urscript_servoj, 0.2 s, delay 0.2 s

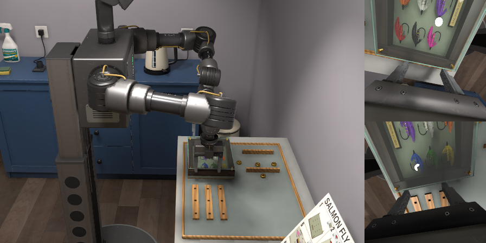R joints 88 18 -112 111 -70 -10 93, 435 -130 884, 0 0 -100, 100 -2 0, 80. L joints 89 19 -113 111 -69 -9 90, 438 140 884, 0 0 -100, -100 2 0, 80. Torso joints 792. Base. Camera 290 -1491 1850, 3 88 -48, 100 -2 1
servoj([1.5359, 0.3098, -1.9487, 1.9411, -1.2176, -0.1685, 1.6287]) # right
rq_move(69) # right
servoj([1.5487, 0.3264, -1.9675, 1.9367, -1.2027, -0.1567, 1.5625]) # left
rq_move(69) # left
set_torso([0.792])
set_base([0.000, 0.000, 0.0000])

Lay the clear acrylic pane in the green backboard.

servoj([1.5279, 0.3101, -1.9421, 1.9431, -1.1968, -0.1799, 1.6155]) # right
servoj([1.5388, 0.3260, -1.9605, 1.9325, -1.1809, -0.1640, 1.5485]) # left
set_base([0.000, 0.000, 0.0001])
